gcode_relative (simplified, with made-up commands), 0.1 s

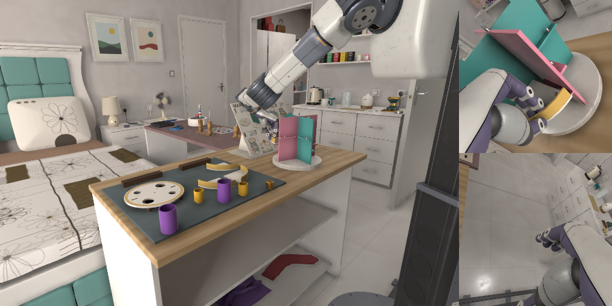R 370 -389 543, 0 0 -100, 100 0 0, 96, tips 15 -12 123, 21 106 124, 4 106 125, -13 107 122, -28 104 102. L 539 263 121, -3 -11 -99, 34 93 -12, 0, tips 15 -39 124, 23 -53 126, 6 -53 125, -10 -43 56, -22 -42 51. Base. Camera -580 678 403, 94 -18 -29, -19 -98 -3

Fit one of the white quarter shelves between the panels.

G4 P0
